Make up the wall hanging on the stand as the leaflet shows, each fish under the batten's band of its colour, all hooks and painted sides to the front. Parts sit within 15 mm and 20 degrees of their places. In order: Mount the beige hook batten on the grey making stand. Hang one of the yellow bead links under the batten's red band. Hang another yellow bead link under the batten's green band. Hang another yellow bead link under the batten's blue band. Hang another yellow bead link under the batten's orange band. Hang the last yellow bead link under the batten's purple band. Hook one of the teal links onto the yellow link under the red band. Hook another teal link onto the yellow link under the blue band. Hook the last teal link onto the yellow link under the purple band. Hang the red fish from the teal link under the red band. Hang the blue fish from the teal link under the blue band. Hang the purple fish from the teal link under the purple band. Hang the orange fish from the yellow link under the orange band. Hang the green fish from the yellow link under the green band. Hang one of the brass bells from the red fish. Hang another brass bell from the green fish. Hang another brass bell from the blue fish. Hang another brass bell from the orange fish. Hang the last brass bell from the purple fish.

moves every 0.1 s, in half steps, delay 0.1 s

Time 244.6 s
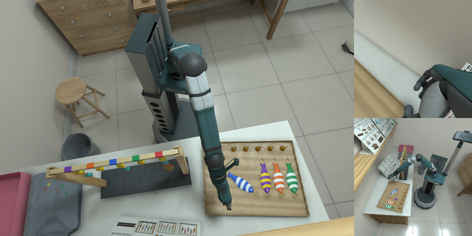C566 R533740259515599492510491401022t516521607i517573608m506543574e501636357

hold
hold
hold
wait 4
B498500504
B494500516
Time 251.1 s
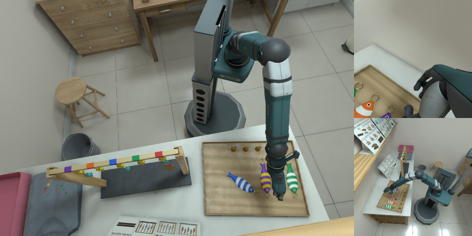C566 R590743269514599493496493400022t516521607i517573608m506543574e570639368

R444558481506514496500
R452554483504512498500
R464550489504510498500
R478542494
R488532496
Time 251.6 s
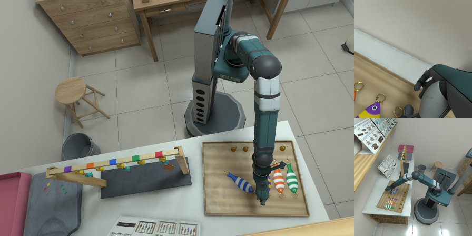C566 R577759264517598497483500401022t516521607i517573608m506543574e565649360

R494518500
hold
hold
hold
R502520500
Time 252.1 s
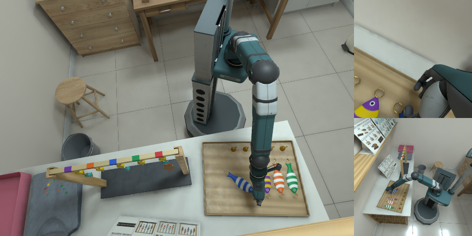C566 R575764264517599497483500402022t516521607i517573608m506543574e565652359

R506542500
R508554500
R504556500
R502546502
R500534500
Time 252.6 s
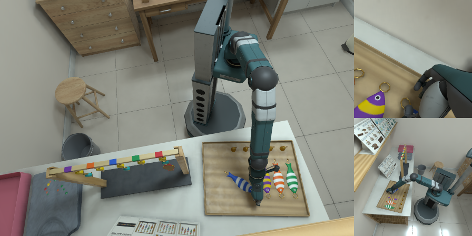C566 R576772264517598497483500401022t516521607i517573608m506543574e565659355

R500524500
R500520502
R500510500
hold
hold
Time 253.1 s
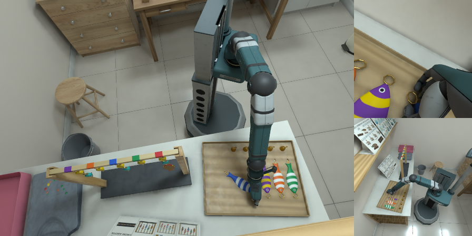C566 R576780264517598497483500401022t516521606i517573608m506543574e565663353

Rt501505500i501495500
hold
Ri500495500
Ri500495500
Rt500502500i500495500
Rt500502500i501495500
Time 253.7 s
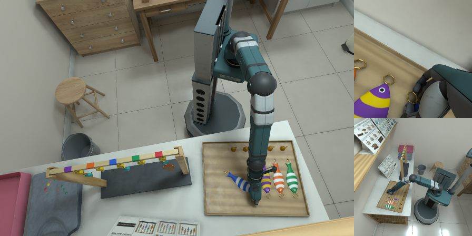C566 R576780264517598497483500401015t517525606i517566608m506543574e565663353

Rt500503500i501495500
Rt500504500i500495500
Rt500501500i500499499
Rt500502499i500498498m500500498
Rt500502499i501497498m500500497
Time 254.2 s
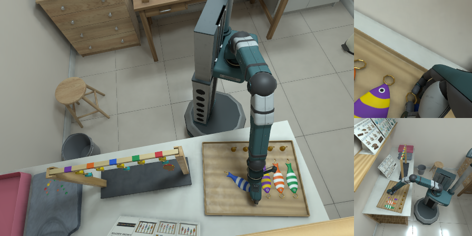C566 R576780264517598497483500401010t517527606i518562608m506543574e565663353

Rm500500497
Rm500500497
Rm500500497
hold
R498500498500502498500i500497499m500500497
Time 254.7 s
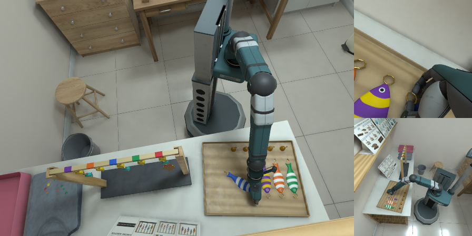C566 R576780264517598497483500401010t518528606i518562607m506544569e565663353

R494494492498508496500
R488484484494512492500m500501498
R482474480490516488500m500501498
R476466478486520486500
R470458475484524482500
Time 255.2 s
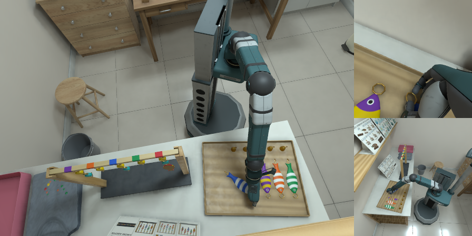C566 R574777261522597491475497403010t518528606i518562608m506544566e564662354

R466454477480526480500
R464452483476524480500t499500499i500498499
R464450489474524480500m500499501
R464450495474522480500m500499502
R464448501472520482500
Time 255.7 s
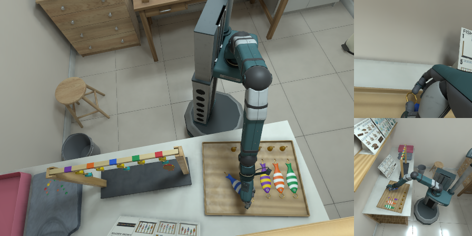C566 R566764255534588467453486413010t517528606i518562607m506544566e560657356

R464450507470518481500
R466450513470516481500
R468452517468514481500
R468454525466514483500t500502500
R467456531466512483500i500497500
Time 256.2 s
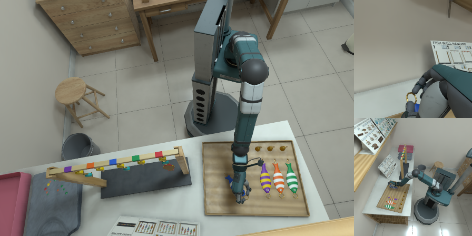C566 R556749257540566437435472429010t517528606i518562607m506544567e556651359

R469458535466510483500
R471464542464510483500m500500499
R473468546464508483500i501497498
R473472550464506485500
R473474554464506485500
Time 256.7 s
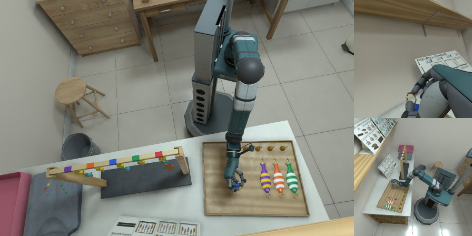C566 R549737267541537416425462447009t517529607i518562608m506544567e552649360

R475476556462504485500
R477472556462504485500
R477464558462502485500
R473450560466502487500
R467440561474504492500
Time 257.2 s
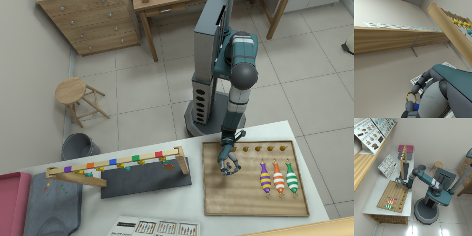C566 R542727283540502408418456463009t517529607i518562608m506544566e548654359

R459442559486508496500
R451456553496512500500
R451470543500512500500
R459480533500510500500
R474488522500506500500t501501498i500498499
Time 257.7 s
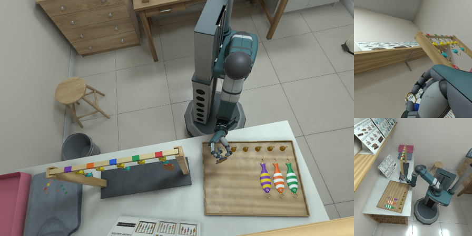C566 R531714297532494405414456474009t517529607i518562608m506544566e542646365

R488494510m500500501
hold
hold
hold
B493500500
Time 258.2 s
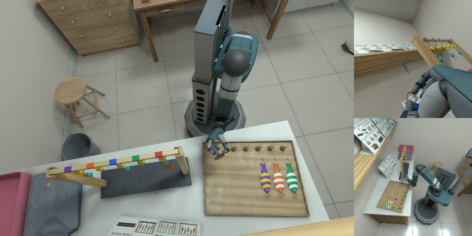C566 R529713299530494405414456476009t518529606i518562608m506544567e540644366

B481500500
R496500502500500500500 B467500500
R494500502 B456500500
B446500501
B440500501
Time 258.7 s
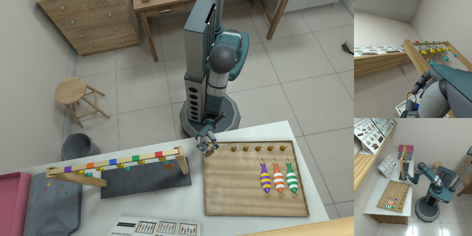C566 R515713304530494405414455476009t518529606i518562608m506544567e529644371

B436500501
B437500501
B440500501
B447500501
B455500501
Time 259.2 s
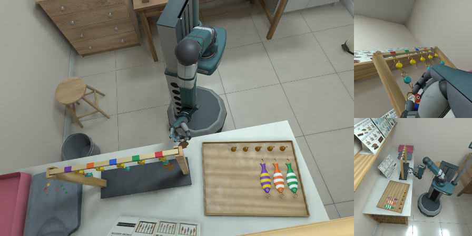C566 R487713314530494405414455476009t518529606i518562608m506544567e498644382

B468500500
B481500500
hold
hold
hold
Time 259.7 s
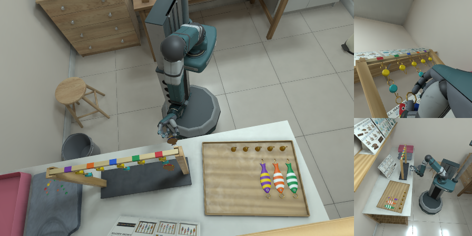C566 R473713319530494405414455476009t518529606i518562608m506544567e484644387

hold
Rt499501500m500500501
hold
hold
hold
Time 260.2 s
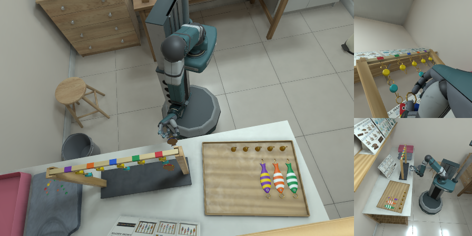C566 R474713319530494405414455476009t517529606i518562608m506544568e485644387

R484496490500502500500
R464492479500506500500
R444488471502508498500
R431486465502510498500
R421484463502512498500
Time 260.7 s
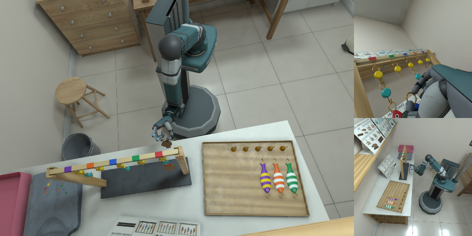C566 R465712314526494404412456479009t517529606i518562608m506544568e482644388

R413484463502514498500
R407482466502514498500
R407484468502514498500i501497499
R410484470502512498500m500500499
R415484469502510498500t500502499
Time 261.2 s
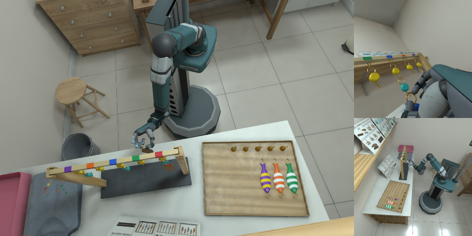C566 R442708305515495401410458489009t517529607i518562608m506544568e475644391

R429488465502508498500i500497499
R449492461m500500499
R471496462
R489498468
R496500482500498498500
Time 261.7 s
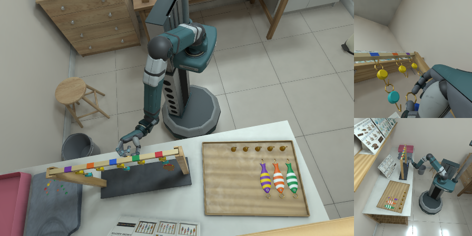C566 R428705295511495401409459492009t517529607i518562608m506544567e470647391

Rt500501499
R498498502500500500500t500500499
R500498502m500500501
R502500498
R506500482496498500500t500501499
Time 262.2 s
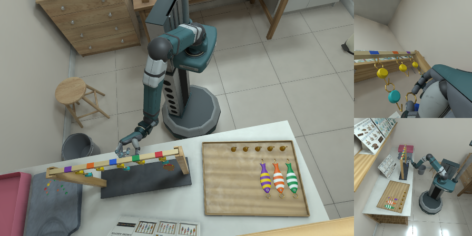C566 R428705294511495401409459492009t517528607i518562608m506544567e470648390

R509500466494496500500
R507502462494496500500
R505502470
R504504478500498500500
R502506484
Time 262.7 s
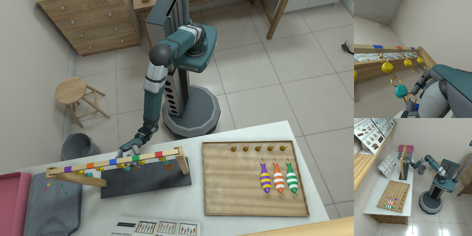C566 R429705286514492401409459491010t517528606i518562608m506544568e471653387

R500512486
R500514488
R502514492500500500500
R502516496
R500510498500500500500
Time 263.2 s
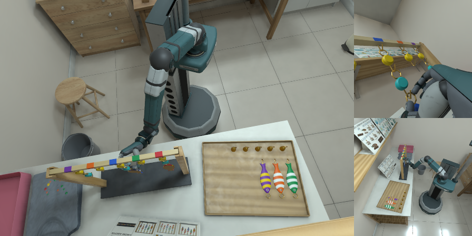C566 R430709283515492401410459489010t517528606i518562608m506544568e471657385

hold
hold
hold
R500500500i500499499
Rt500501500i500499500
Rt500498500i500502500
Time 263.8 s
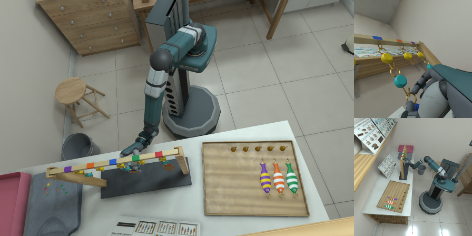C566 R430710283515492401410459490010t517528606i518562608m506544568e470658384

Rt500495501i500504500
Rt499490500i499513499m500500502
Rt498486508i498518507m500500504
Rt497487508m500500505
Ri499510506m500500504
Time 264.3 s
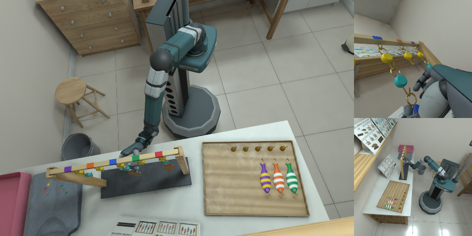C566 R430710283515492401410459490021t517521607i517571608m506544569e470658384

Rt499495502
hold
R500500506m500500501
R500502514t501500500
R498502528500502500500
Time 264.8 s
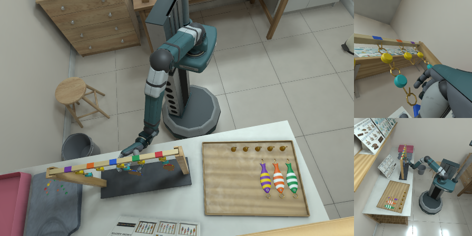C566 R430710283515492401410459490040t514509615i516584616m506543573e470658384

R493504544500504500500
R493510562504506498500
R499522576510506496500
R507532576518506492500
R517540562526504488500
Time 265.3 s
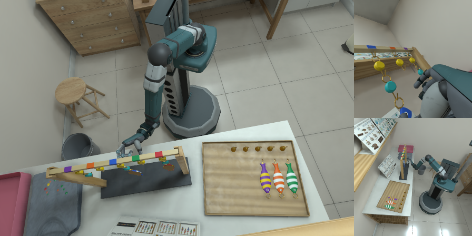C566 R429712294512494401409460492040t515509615i516584616m506543574e469652388

R523546548532500487500
R525548538534500487500
R525548534532500487500
R525548532532498487500
R525546532534498487500
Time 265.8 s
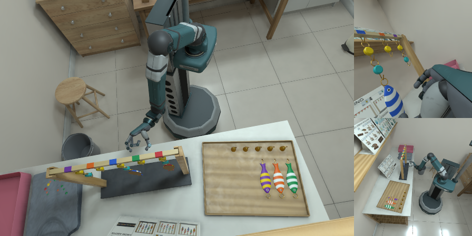C566 R434725310511521403404475484040t515509615i516584616m506543574e471643394

R523546532534498487500
R523546532534498487500
R523546530534498487500
R520542526530498489500
R516536524526498490500
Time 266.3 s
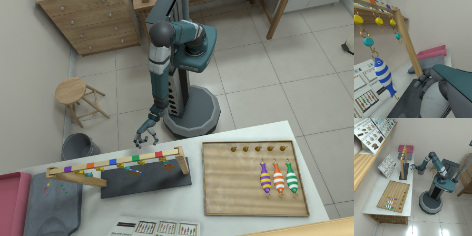C566 R441739318517547413403494478040t515509615i516584616m506543574e474636398

R514528520522498492500
R512522516516498492500
R508514510510500496500
R502506504506500498500
hold
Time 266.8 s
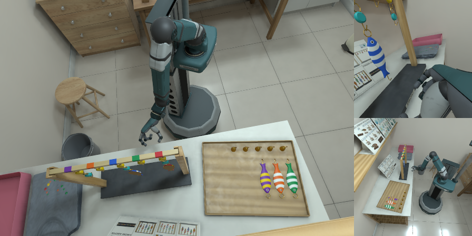C566 R445747324522559422403505477040t515509615i516584616m506543574e476634400

hold
B500500501
B500500511
B500500528
R502500500 B500500545
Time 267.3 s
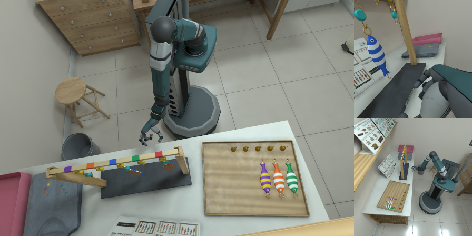C566 R446747323523560423403506476040t515509615i516584616m506543574e476634400

B500500556
R502500500500500500500 B500500560
B500500555
B500500541
B500500523
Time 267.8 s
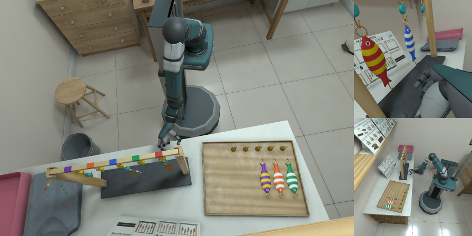C566 R473747317537560429410506458040t515509615i516584616m506543574e488634398

R498500500 B502500507
B509500499
B518500499
B527500500
B536500501
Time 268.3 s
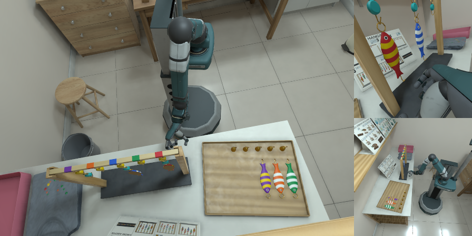C566 R482747316540560431411506454040t515509615i516584616m506543574e494634398

B544500501
B551500502
B557500502
B562500502
B566500503
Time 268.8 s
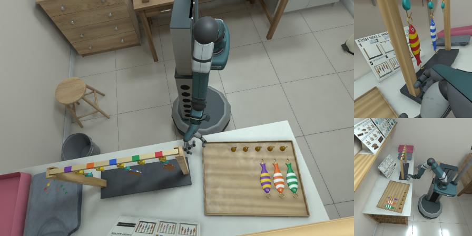C566 R507747314540560431411506454040t515509615i516584616m506543574e518634395

R500500500 B569500503
B571500503
B571500503
B571500503
B569500502
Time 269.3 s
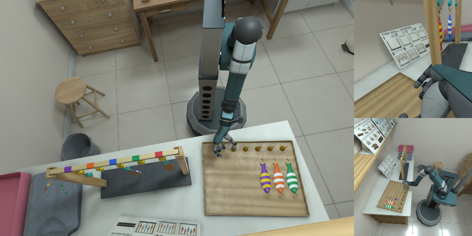C566 R541747310540560431412506453040t515509615i516584616m506543574e555634391

B566500502
B561500503
B555500503
B549500502
B542500501
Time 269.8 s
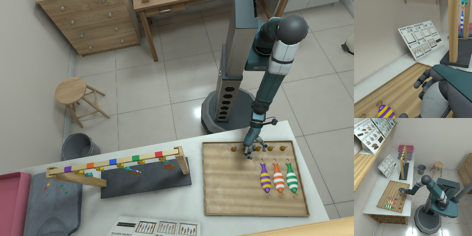C566 R577747307541560431412506452040t515509615i516584616m506543574e589634388

B534500501
B525500501
B516500501
B507500500
hold
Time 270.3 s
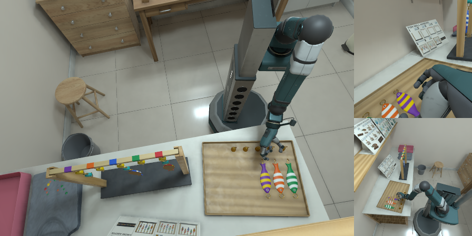C566 R597747305541560432412506452040t515509615i516584616m506543574e606634387

hold
hold
hold
R496506478506500500500
R493512452514498498500
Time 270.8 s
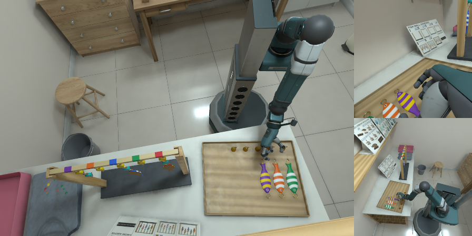C566 R597747305541560432412506452040t515509615i516584616m506543574e607634387

R489520426522498496500
R488522410528498496500
R486524402530496497500
R484526402530496497500
R485530414526496498500
